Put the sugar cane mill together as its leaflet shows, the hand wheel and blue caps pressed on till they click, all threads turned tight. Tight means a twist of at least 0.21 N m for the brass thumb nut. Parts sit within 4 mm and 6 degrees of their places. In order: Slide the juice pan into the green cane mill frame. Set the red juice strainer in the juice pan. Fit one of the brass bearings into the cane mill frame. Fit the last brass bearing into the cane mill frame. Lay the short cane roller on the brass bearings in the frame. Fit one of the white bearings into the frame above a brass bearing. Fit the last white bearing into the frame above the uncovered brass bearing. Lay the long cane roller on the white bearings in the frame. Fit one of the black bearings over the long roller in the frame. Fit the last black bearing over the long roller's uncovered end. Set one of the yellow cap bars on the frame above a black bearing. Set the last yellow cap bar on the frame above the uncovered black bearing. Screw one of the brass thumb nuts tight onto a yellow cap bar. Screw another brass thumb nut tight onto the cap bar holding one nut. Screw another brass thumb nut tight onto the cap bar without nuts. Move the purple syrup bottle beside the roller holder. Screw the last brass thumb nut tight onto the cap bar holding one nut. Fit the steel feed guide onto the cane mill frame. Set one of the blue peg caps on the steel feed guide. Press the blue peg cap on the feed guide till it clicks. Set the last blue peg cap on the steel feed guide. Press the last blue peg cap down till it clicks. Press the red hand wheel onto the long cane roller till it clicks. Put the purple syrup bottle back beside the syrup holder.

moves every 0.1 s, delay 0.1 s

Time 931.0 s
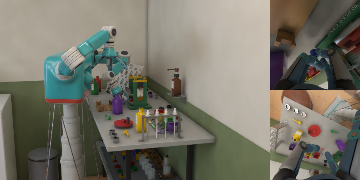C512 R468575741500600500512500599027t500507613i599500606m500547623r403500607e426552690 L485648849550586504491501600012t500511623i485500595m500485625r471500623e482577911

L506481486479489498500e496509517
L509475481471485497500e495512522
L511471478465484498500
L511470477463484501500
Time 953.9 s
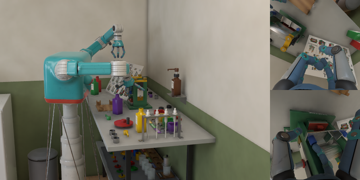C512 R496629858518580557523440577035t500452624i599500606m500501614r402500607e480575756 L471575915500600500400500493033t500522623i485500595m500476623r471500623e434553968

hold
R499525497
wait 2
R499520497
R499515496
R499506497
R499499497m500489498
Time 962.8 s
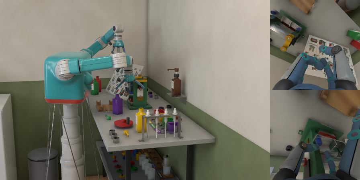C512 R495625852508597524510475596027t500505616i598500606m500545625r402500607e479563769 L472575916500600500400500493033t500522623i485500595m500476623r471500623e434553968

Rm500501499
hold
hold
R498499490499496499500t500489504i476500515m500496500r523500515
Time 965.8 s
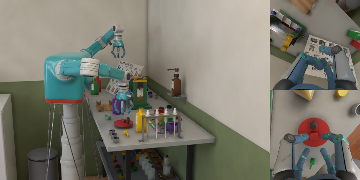C512 R487640753500600500401500511045t500471623i529500623m500529623r471500623e446566697 L472575916500600500400500493033t500522623i485500595m500476623r471500623e434553968

R500517504
R500520503
R500520502e506508503
R499516501
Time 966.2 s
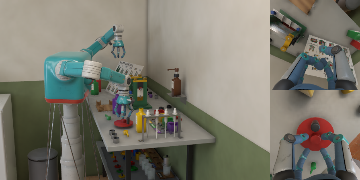C512 R488648754500600500401500511045t500471623i529500623m500529623r471500623e449570698 L472575916500600500400500493033t500522623i485500595m500476623r471500623e434553968

R499511500
R499506500
hold
hold
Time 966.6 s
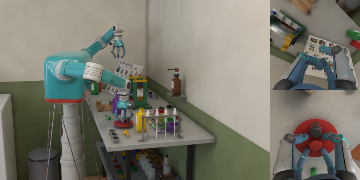C512 R488652754500600500401500511045t500471623i529500623m500529623r471500623e450571699 L472575916500600500400500493033t500522623i485500595m500476623r471500623e434553968

hold
Rt500507500i493500500m500491500r507500500
Rt500511500i489500500m500488500r511500500
Rt500511500i489500500m500488499r511500500
Rt500510500i490500500m500494499r510500500
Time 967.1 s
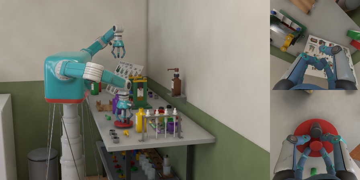C512 R488652754500600500401500511028t500480623i522500623m500521624r479500623e450571699 L472575916500600500400500493033t500522623i485500595m500476623r471500623e434553968

Rt500504500i501500500m500500499r505500500
Rt500504498i492500497m500491497r506500497
Rt500514491i476500486m500475486r521500487
Rt500520488i469500480m500468480r528500481
Ri470500482m500470482r527500483
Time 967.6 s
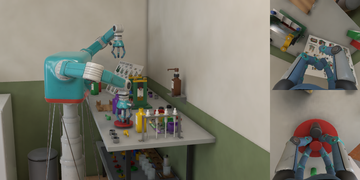C512 R488652754500600500401500511024t500482623i520500623m500519623r483500622e450571699 L472575916500600500400500493033t500522623i485500595m500476623r471500623e434553968

Ri471500482
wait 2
R499493500
R499487500
R500479500
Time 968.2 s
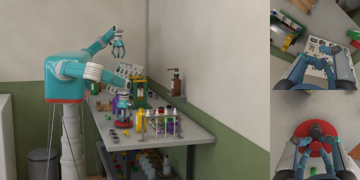C512 R488650754500600500401500511023t500482622i519500623m500519623r483500622e449570698 L472575916500600500400500493033t500522623i485500595m500476623r471500623e434553968

R500474500t500520488i470500481m500469480r528500482
R500476500t500522486i467500477m500466477r531500478
R499483500t500525484i464500474m500464473r534500475
R499490500t500526483i463500472m500462471r535500473
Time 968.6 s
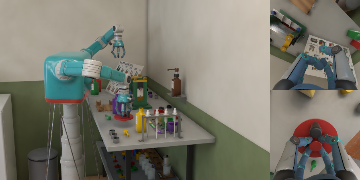C512 R488642754500600500401500511023t500483622i519500623m500519623r483500622e447566698 L472575916500600500400500493033t500522623i485500595m500476623r471500623e434553968

hold
Rt500525483
hold
R500498501
R503497509504501501500
R507494519510503503500
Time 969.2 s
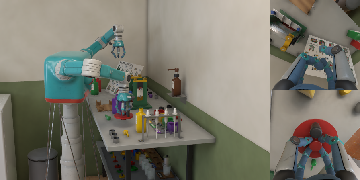C512 R488641755500600501401500511022t500483622i519500623m500519623r483500622e448566698 L472575916500600500400500493033t500522623i485500595m500476623r471500623e434553968

R512492534518506506500
R517490546525507508500
R520489554529508509500e518516514
R522488556530508510500
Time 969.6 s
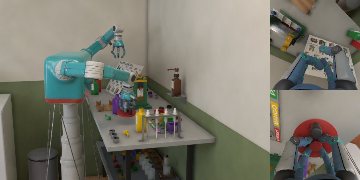C512 R494638772492595531403486517022t500483622i519500623m500519623r483500622e454571702 L472575916500600500400500493033t500522623i485500595m500476623r471500623e434553968

R521488556529508511500
R521488557529508512500
R521489557529507513500
R521489557529506514500e518543532
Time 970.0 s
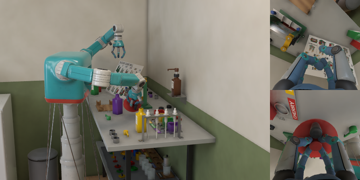C512 R503633797483570569409461517022t500483622i519500623m500519623r483500622e462587712 L472575916500600500400500493033t500522623i485500595m500476623r471500623e434553968

R520490558530505515500e518545540
R520489558529504514500e512553548
R520490557528503514500e506560559
R518491553526502514500e502553567
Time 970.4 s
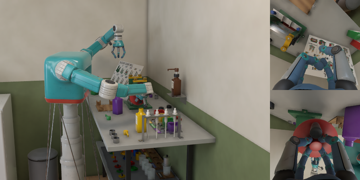C512 R513628823477530592421438500022t500483622i519500623m500519623r483500622e468609733 L472575916500600500400500493033t500522623i485500595m500476623r471500623e434553968

R513493541520502512500e500535557
R508494527513501508500e499516540
R504496513507501503500
hold
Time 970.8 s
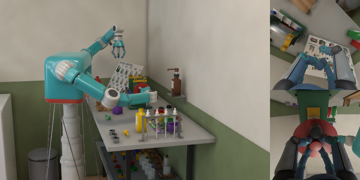C512 R518626838476501597432429484022t500483622i519500623m500519623r483500622e468618751 L472575916500600500400500493033t500522623i485500595m500476623r471500623e434553968

hold
hold
R498498502i463501472m501463471r534501473
R497498504501500500500i463501472m501463471r534501473
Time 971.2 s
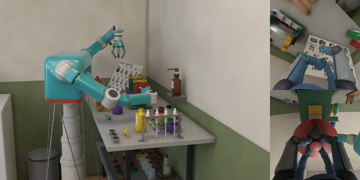C512 R518625839476501597431429484022t500483622i519500623m500519623r483500622e468618751 L472575916500600500400500493033t500522623i485500595m500476623r471500623e434553968

R496498507i463501472m501463471r534501473
R497498509i463501472m501463471r534501473
R497498511i463501472m501463471r534501473
R497498511i463501472m501463471r534501473
